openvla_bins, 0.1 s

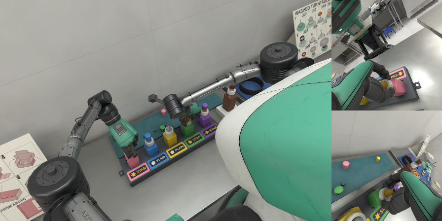R 89 42 831, 10 66 74, 55 -66 52, 28, tips 11 27 124, 24 69 125, 6 69 125, -10 41 58, -21 40 52. L -145 156 757, 11 66 74, -67 -51 55, 24, tips 18 -27 124, 23 -63 124, 7 -69 125, -10 -43 56, -22 -42 51. Base. Camera 776, -10 -66 -74

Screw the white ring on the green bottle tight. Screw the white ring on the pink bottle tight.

128 128 128 128 127 127 73 127 125 128 128 129 128 128 129 128 128 128 128 128 128 128 128 128 128 128 126 127 65 129 129 128 128 128 128 128 127 128 128 128 128 128 128 128 128 128 128
